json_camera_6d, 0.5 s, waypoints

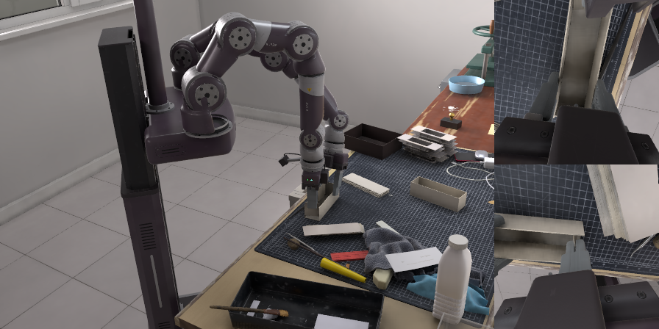R 196 117 1534, 6 89 45, -24 45 -86, 1. L 253 80 1620, -11 98 16, -86 -18 49, 48. Camera 858, -7 -89 -45
{"right": {"position": [0.196, 0.117, 1.534], "rotation": [0.968, 0.061, -0.243, -0.244, 0.454, -0.857], "gripper": 0.001}, "left": {"position": [0.253, 0.080, 1.620], "rotation": [-0.506, 0.085, -0.858, -0.855, -0.177, 0.487], "gripper": 0.048}}

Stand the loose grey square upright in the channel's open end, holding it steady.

{"right": {"position": [0.194, 0.126, 1.534], "rotation": [0.913, 0.140, -0.383, -0.404, 0.440, -0.802], "gripper": 0.001}, "left": {"position": [0.253, 0.080, 1.620], "rotation": [-0.505, 0.086, -0.859, -0.856, -0.176, 0.486], "gripper": 0.045}}
